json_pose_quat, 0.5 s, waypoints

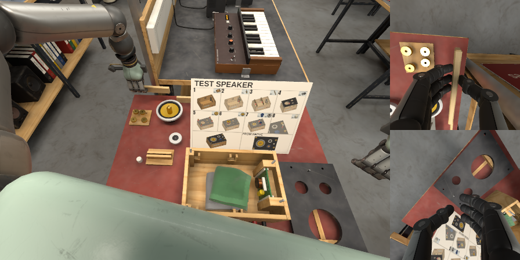R 395 -398 1045, 0 1 -100, -86 51 0, 11, tips 0 -11 145, 23 18 146, 0 18 147, -23 18 146. L 636 391 916, 14 4 -99, 97 17 15, 6, tips 0 13 144, 23 -11 146, 0 -12 147, -23 -12 147. Base. Camera 123 15 1475, 52 12 -85, 23 -97 0
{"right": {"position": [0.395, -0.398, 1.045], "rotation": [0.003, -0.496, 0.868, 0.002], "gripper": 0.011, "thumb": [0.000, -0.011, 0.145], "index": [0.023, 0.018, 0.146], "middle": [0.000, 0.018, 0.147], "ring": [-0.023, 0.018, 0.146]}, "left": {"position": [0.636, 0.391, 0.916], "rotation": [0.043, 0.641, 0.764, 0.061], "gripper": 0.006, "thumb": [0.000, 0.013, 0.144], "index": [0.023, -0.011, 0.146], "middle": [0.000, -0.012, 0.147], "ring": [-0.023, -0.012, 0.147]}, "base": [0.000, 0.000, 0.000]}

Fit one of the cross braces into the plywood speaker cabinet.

{"right": {"position": [0.394, -0.398, 1.045], "rotation": [0.004, -0.496, 0.868, 0.001], "middle": [0.000, 0.018, 0.146]}, "left": {"position": [0.587, 0.369, 0.962], "rotation": [0.027, 0.684, 0.728, 0.036], "gripper": 0.000, "thumb": [0.000, -0.005, 0.135], "index": [0.023, -0.001, 0.142], "middle": [0.000, 0.000, 0.142], "ring": [-0.023, -0.001, 0.142]}}
